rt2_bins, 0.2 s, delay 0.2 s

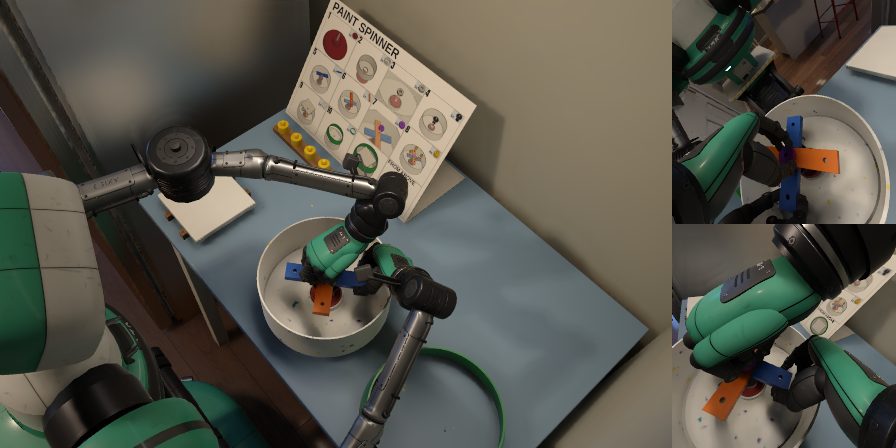R 490 -90 116, -33 33 -88, 70 71 0, 14, tips 16 26 124, 15 65 125, 7 45 63, -10 43 56, -22 42 50. L 447 -46 142, 1 1 -100, 97 -25 0, 20, tips 16 -28 124, 24 -62 125, 6 -64 125, -10 -43 56, -22 -42 51. Base. Camera 131 -439 1096, 35 40 -85, 77 -64 1

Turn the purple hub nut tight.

0 128 128 128 128 128 128 253 128 128 128 128 128 128 128 128 128 128 128 128 128 128 128 127 128 128 127 127 181 197 129 136 130 128 125 129 128 124 129 128 128 128 128 128 128 128 128 128
